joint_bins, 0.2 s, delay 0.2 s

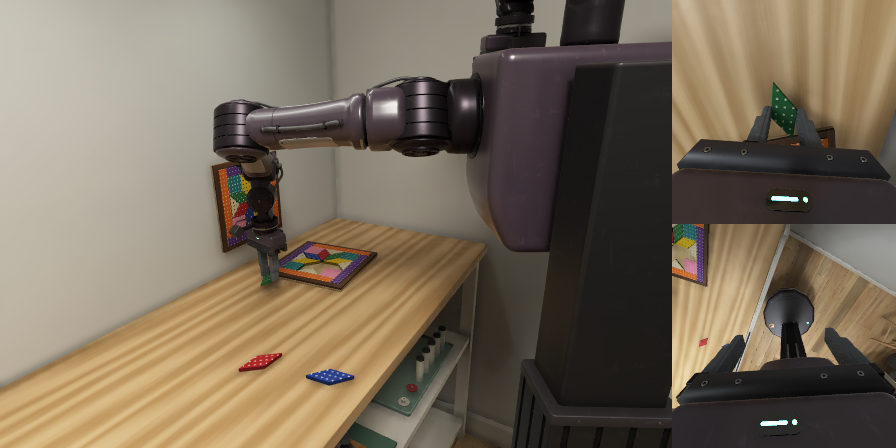R joints 165 11 -109 108 -57 68 -164, 307 27 471, 0 0 -100, 0 -100 0, 110. L joints 68 84 -92 80 -67 2 44, 377 569 47, 0 0 -100, 66 75 0, 34. Torso joints 763. Base. Camera -601 308 528, 94 8 -33, 7 -100 -4

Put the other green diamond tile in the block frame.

128 128 128 128 128 128 128 255 130 102 130 113 125 126 109 0 128 128 128 128
